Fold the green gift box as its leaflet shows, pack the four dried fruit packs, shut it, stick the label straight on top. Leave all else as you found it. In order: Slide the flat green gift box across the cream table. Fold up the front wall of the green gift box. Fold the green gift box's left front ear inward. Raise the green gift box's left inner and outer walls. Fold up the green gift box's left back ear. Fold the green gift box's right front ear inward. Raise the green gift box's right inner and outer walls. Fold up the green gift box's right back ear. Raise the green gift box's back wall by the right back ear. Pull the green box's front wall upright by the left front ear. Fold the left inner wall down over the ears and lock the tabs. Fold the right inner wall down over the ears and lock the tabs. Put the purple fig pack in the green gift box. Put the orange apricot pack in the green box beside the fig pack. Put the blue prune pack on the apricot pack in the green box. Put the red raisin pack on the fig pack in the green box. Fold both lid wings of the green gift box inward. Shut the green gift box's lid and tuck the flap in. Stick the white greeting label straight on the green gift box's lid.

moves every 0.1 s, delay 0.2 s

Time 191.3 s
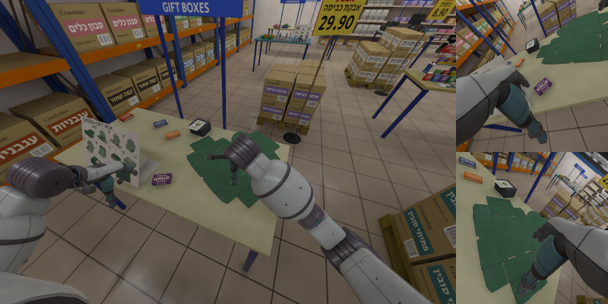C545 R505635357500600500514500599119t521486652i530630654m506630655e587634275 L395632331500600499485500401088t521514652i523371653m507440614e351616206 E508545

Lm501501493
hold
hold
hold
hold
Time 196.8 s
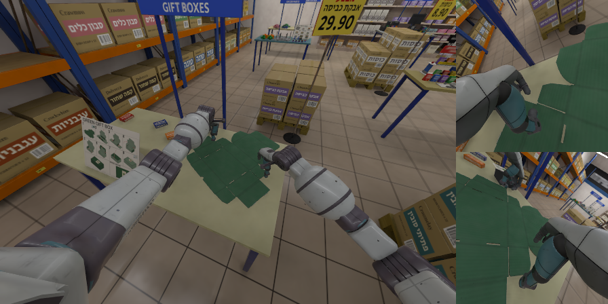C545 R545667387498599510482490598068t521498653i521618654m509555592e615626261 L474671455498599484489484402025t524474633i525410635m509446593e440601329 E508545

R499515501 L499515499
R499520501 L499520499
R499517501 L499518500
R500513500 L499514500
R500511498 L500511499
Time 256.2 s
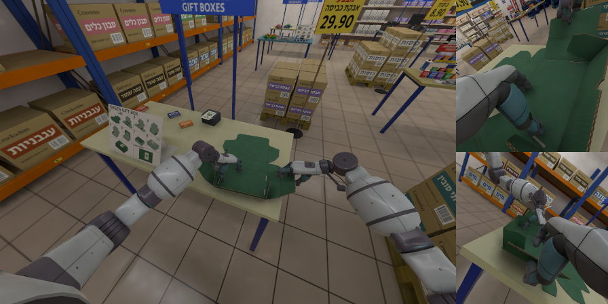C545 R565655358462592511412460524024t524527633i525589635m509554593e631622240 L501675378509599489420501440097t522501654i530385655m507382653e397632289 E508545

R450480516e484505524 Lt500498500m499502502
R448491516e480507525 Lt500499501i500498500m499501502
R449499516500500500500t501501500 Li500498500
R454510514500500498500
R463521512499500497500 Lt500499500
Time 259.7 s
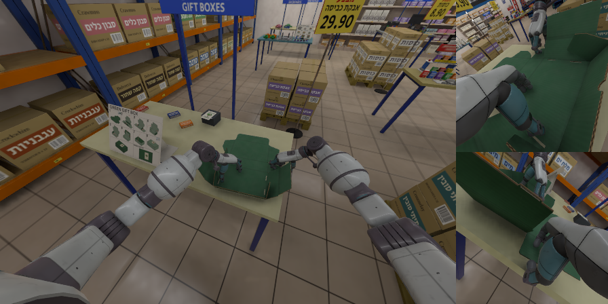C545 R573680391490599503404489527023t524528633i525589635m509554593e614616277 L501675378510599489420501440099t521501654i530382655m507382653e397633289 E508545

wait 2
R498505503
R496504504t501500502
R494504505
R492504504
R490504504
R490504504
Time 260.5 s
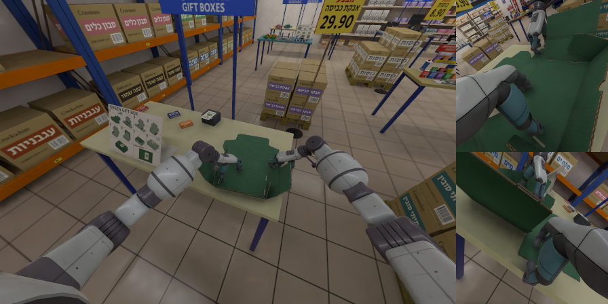C545 R572680392490599503404490527023t525527633i525589635m509554593e614616278 L501675378510599489420501440098t521501654i530382655m507382653e397633289 E508545

R491502503
R493500503
R494498502t500504499
R494496502
R495494502t500505498
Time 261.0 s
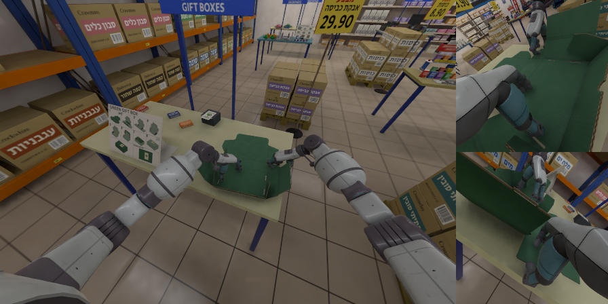C545 R570679392491600503404490527026t524525635i525589635m509554593e613616279 L501675378510599490420502440099t521502653i530382655m506383653e397633289 E508545

R495493502t501506497
R494493502t501507497
R494492502500499502500t501508496
R493491502501499504500
R492490502501500505500t502508497
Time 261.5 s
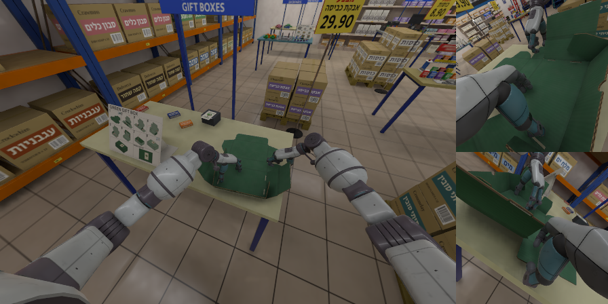C545 R569676392490599503404490527026t523525635i525589635m509554593e613615278 L500675378510599490420502440100t521503653i530382655m506384653e397633289 E508545

R491490502501500506500t502508497
R490490503501500508500
R487490503502499509500
R485491504502499510500
R483492504502500511500t502505500
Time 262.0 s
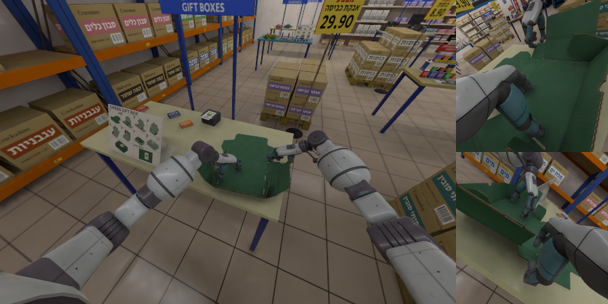C545 R567669393481598506406480526023t523528631i525589635m509554593e614615278 L500675378510599490420502440100t521504653i530382655m505384653e396633289 E508545

R482495504502500512500
R480498505503500513500t503502503
R477499506503500513500
R474502507503500512500t503498506e485510502
R472504507502499511500t503494507e483510504
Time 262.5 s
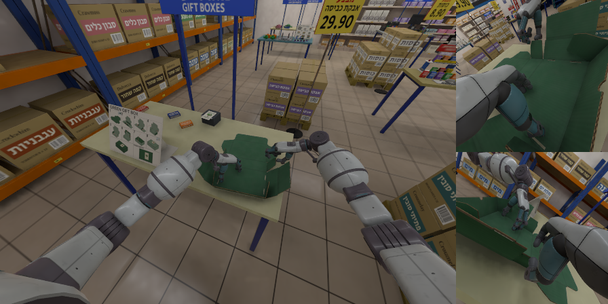C545 R560662396463592511411461525016t524535628i525589635m509554593e611618278 L500675378510599490420502440100t521503653i530382655m505384653e397633289 E508545

R471508508501499508500t502491506e482509505
R472505509t501494503
R472508510500500498500t500496501
R472514509498501493500t499497501
R473521509496501487500t498499500
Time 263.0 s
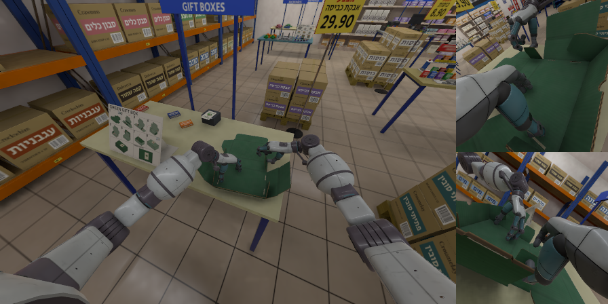C545 R546662398451586513417450523024t527527636i525589635m509554593e603622279 L501675378510599490420502440100t521503653i530382655m506384653e397633289 E508545

R476524508495500484500t498500499
R482525507496500483500t498501498
R488525505496500485500t499502498
R493520503497500489500t499502498
R496513502498500493500
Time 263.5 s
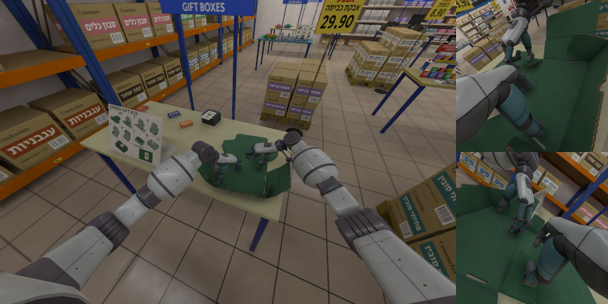C545 R535673402473596508407472525025t524526635i525589635m509554593e597620286 L501675378510599490420502440100t521504653i530382655m506384653e397633289 E508545

R498508502t500501499
R500504501500500500500
R505493500502500507500
R511480498503500513500
R519473496504500515500
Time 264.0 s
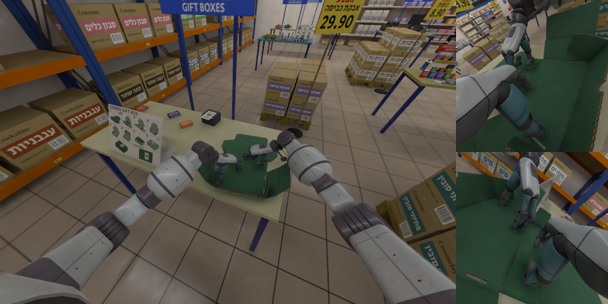C545 R534676402481598505405480526023t524528632i525589635m509554593e595619289 L501675378510599490420502440100t521504653i530382655m505384653e397633289 E508545

R524474494503500513500
R527481494e519498488
R528487495500500501500
R526495495498500495500
R523500495497500491500
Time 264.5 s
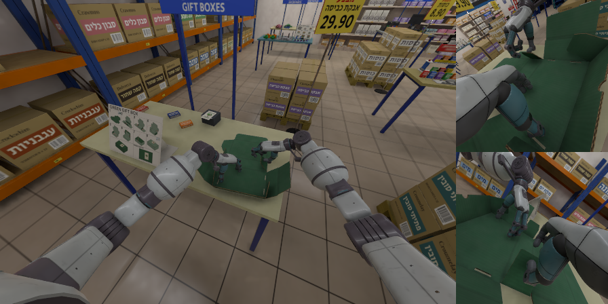C545 R543664399464593511411462525023t524528633i525589635m509554593e602621282 L501675378510599490420502440100t521504653i530382655m505384653e397633289 E508545

R519503496496500489500
R514503497496500489500
R508504499497500493500
R504503501499500497500
hold
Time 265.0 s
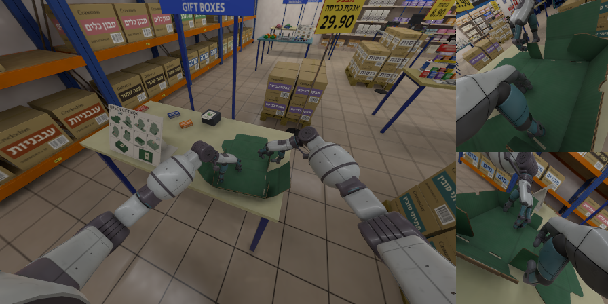C545 R554664396479598506406478526023t524528633i525589635m509554593e610616281 L501675378510599490420502440100t521504653i530382655m506384653e397633289 E508545

hold
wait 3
R500503503
R500504503
hold
hold
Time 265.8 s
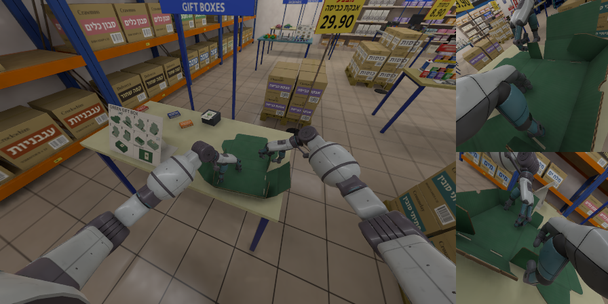C545 R554664397480598506406479526023t524528633i525589635m509554593e610615282 L501675378510599490420502440100t521504653i530382655m506384653e397633289 E508545

hold
Rt500500501
Rt501497505i500505506m500500504
Rt501487515i500517516m499504524
Rt502471519i501531518m497531550
Rt498470515i504530511m497559553
Rt497473505i506522502m497561536
Rt497486499i504510499m500542511
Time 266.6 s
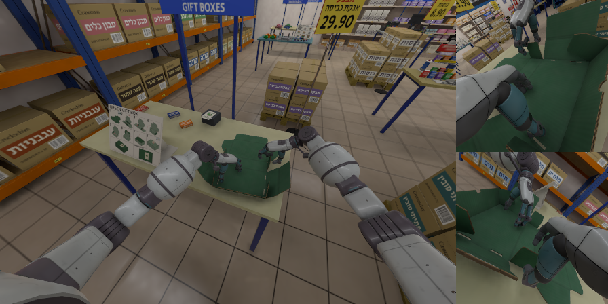C545 R554664397480598506406479526048t525514648i524607652m507559619e610615282 L501675378510599490420502440100t521504653i530382655m506384653e397633289 E508545

Rt498492498m501523501
Rm501514500
hold
Rm500503500
Rt500501500i500496501m500498499
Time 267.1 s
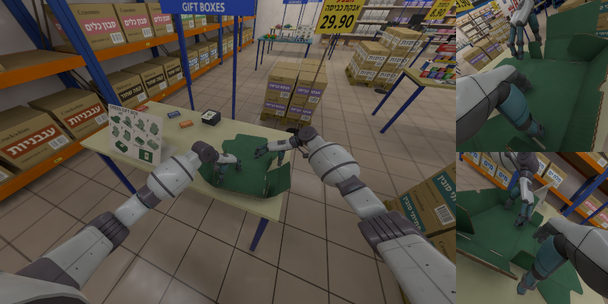C545 R554664397480598506406479526119t521487652i530630654m506627655e610615282 L501675378510599490420502440100t521504653i530382655m506384653e397633289 E508545

R500501501499500499500t500504501i500493501m500495499
R500501501498500499500t500505501i500493501m500495500
R500501501497499499500t500507501i500495500m500494500
R500501501497499499500t500507501i500496500m500494501
R500501501497500498500t500506500i500496500m500495500
R500501500497500498500t500505500i500496500m500495500
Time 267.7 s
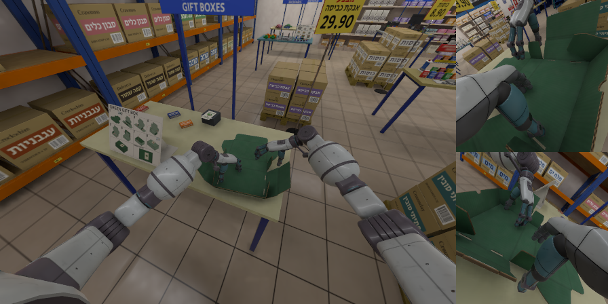C545 R554664396481598504405481526111t521492653i530621655m506624654e610615283 L501675378510599490420502440100t521504653i530382655m506384653e397633289 E508545

R500501500497500498500t500504500i500496500m500495500
R500501500497499499500t500505500i500496500m500495500
R500502500497499499500t500505500i500496500m500495500
R500502501497500499500i500496500m500495500
R500501501497500498500t500504500i500496500m500495500
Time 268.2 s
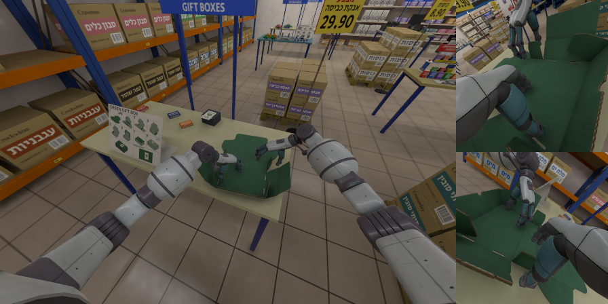C545 R554664396484599499405485526095t521500653i529615655m506616654e609613285 L501675378510599490420502440100t521504653i530382655m506384653e397633289 E508545

Rt500504500i500496500m500495500
R500501501497500499500t500504500i500496500m500495500
R500502500497500499500t500504500i501496500m500495500
R500501500497499498500t500504500i501496500m500495500
R500501500497499498500t500504500i500495500m500495500
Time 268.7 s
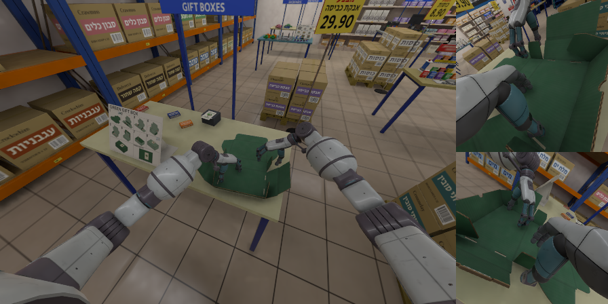C545 R554664395486599495404488527081t522507653i529609655m506608654e609612286 L501675378510599490420502440100t521504653i530382655m506384653e397633289 E508545

R500501500497500498500t500504500i500495500m500495500
R500501500497500499500t500504500i500495500m500495500
R500501500497500499500t500504500i500495500m500495500
R500501501497499499500t500504500i500495500m500495500
R500502501498499498500t500504500i500495500m500495500
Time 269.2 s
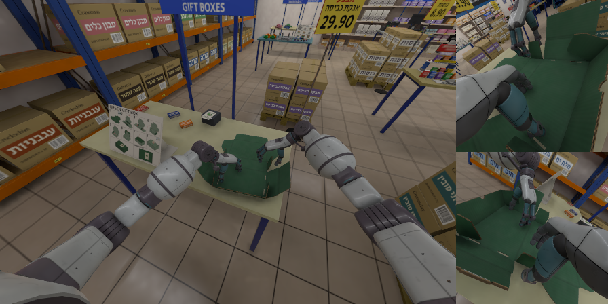C545 R555664394489599490404492526069t522512653i530602655m506601654e608610288 L501675378510599490420502440100t521504653i530382655m506384653e397633289 E508545

R499502501498500498500t500504500i500495500m500495500
R500502500497500499500t500504500i500495500m500495500
R500501500497500499500t500504500i500495500m500495500
R500501501497500499500t500504500i500495500m500495500
R500501501497500499500t500505500i500495500m500495500
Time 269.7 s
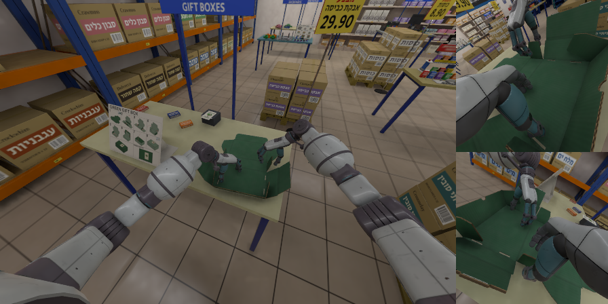C545 R554663393491599486404495526055t522518653i530594655m506593654e607609290 L501675378510599490420502440100t521504653i530382655m506384653e397633289 E508545

R500502501497499499500t500505500i500495500m500495500
R501503501497499499500t500505500i500495500m500495500
R500503501497500499500t500505500i500495500m500495500
R500504501497500499500t500505500i500494500m500495500
R499504501497500500500t500505500i500494500m499495500
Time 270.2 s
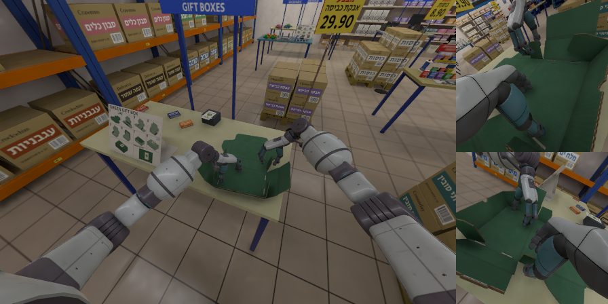C545 R555664393493598481403498525041t522525653i530586655m506585654e606608292 L501675378510599490420502440100t521504653i530382655m506384653e397633289 E508545

R500505502497500500500t500505500i500494500m499495500
R500505502497500500500t500505500i500494500m500495500
R500505502497500500500t500505500i500494500m500495500
R501505502496500501500t499505500i500494500m500495500
R501505502t499506500i500494500m500495500
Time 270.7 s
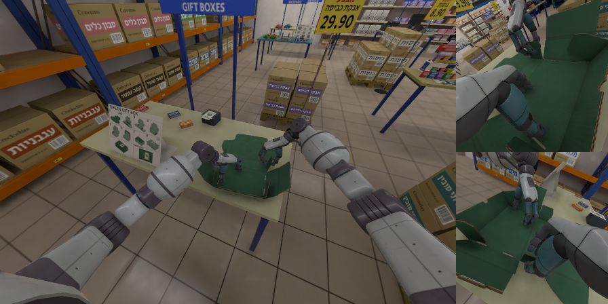C545 R554665392494597476403500525025t522532653i530577655m506577655e604607294 L501675378510599490420502440100t521504653i530382655m506384653e397633289 E508545

R500505502497500501500t500506500i500494500m500495500
R500506502497500500500t500506500i500494500m500495500
R500506502497500500500t500506500i500494500m500495500
R500506502497500501500t500506500m500495500
R500506502497500501500t500506500m500496500
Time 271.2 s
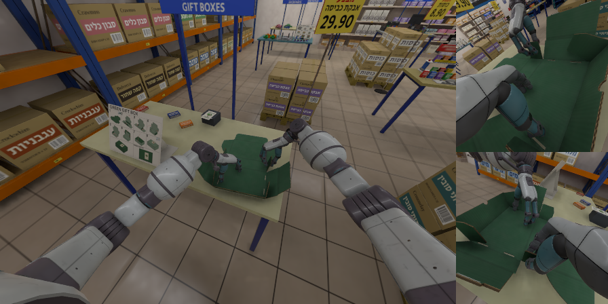C545 R555666392492595471403500525009t522540654i530568655m506570655e601606297 L501675378510599490420502440100t521504653i530382655m506384653e397633289 E508545

R501505502497500501500t500502499i500497499m500499499
R500505502t501512496i499490496m500497498
Rt502524491i499483493m501493496
Rt504532486i499478490m501490495
hold
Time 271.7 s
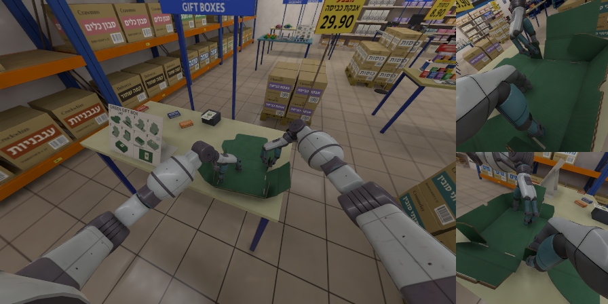C545 R555668393491594467403500525000t522545653i530564655m506565654e598605299 L501675378510599490420502440100t521504653i530382655m506384653e397633289 E508545

Rt503531487i499478490
R501503501501500499500
R499501497507500497500
R497499493514500496500e530513471
R497498489518500495500
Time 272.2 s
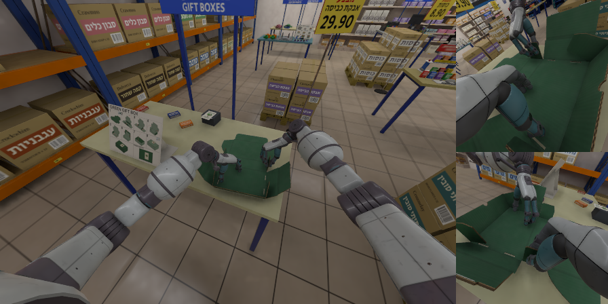C545 R554668393491594467403500526000t522546653i529563655m506564654e598605299 L501675378510599490420502440100t521503653i530382655m506384653e397633289 E508545

R497497487520499495500
R496498487520499496500
R496499487520499496500
R496500487520500496500
R496500487520500495500
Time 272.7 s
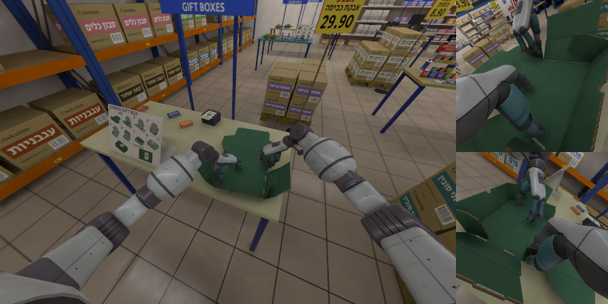C545 R553667389500600496403501525000t521546653i529563655m506564654e613612283 L501675378510599490420502440100t521504653i530382655m506385653e397633288 E508545

R495502486520500495500
R495503486520499495500
R495504486520499495500
R495505487519499495500
R495505491513499497500
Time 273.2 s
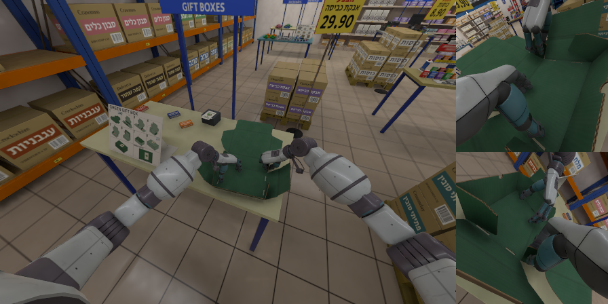C545 R552666384508595529403501526000t521546653i529563655m506564654e623617265 L501675378510599490420502440100t520504653i530382655m507385653e397633289 E508545

hold
hold
R499502500
hold
hold
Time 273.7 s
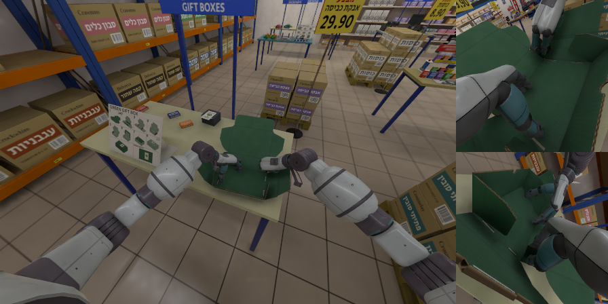C545 R551667381512588545403500526000t521546653i529563655m506564654e626620256 L501675378510599490420502440100t520504653i530382655m506385653e397633289 E508545

hold
R497505495507500498500
R495509489515500496500
R494514483519500495500
R494517483519499495500
